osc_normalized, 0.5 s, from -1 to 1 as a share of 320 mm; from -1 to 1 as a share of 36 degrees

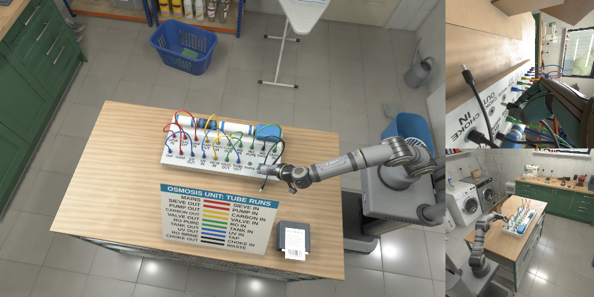R 651 87 112, 10 -62 -78, 99 15 1, 1, tips 15 30 104, 13 50 105, 5 37 53. Base. Camera 769 577 1191, 6 -45 -89, -99 -16 2

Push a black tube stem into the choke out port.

[0.002, -0.061, -0.051, -0.177, -0.024, 0.001, 1.00, -0.008, -0.039, 0.020, -0.007, 0.035, 0.018, 0.000, 0.000, 0.000, 0.000, 0.000, 0.000]
